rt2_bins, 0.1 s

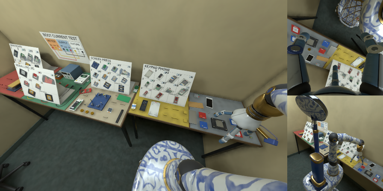R 294 -176 258, 0 0 -100, 1 100 0, 141, tips 0 -78 147, 68 39 147, -68 39 147. Base. Camera 14 171 725, 62 17 -77, 27 -96 0

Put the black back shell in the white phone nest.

0 135 143 120 128 126 124 38 128 130 128 127 127 128 129 127 128 128 128 128
